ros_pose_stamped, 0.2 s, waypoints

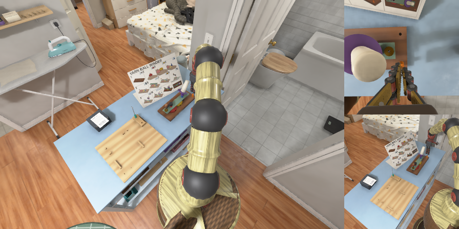R 507 -551 103, 0 -1 -100, 9 -100 1, 4. Base. Camera 30 134 967, 41 -38 -83, -68 -73 0
pose: {position: {x: 0.5066, y: -0.5506, z: 0.1028}, orientation: {x: 0.999, y: 0.043, z: -0.001, w: 0.003}}
gripper: {position: 0.0044}
base: {forward: 0.0000, left: 0.0000, turn_left: 0.000}

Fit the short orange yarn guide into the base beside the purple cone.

pose: {position: {x: 0.5068, y: -0.5507, z: 0.1027}, orientation: {x: 0.999, y: 0.043, z: -0.001, w: 0.003}}
gripper: {position: 0.0158}
base: {forward: 0.0000, left: 0.0001, turn_left: 0.000}
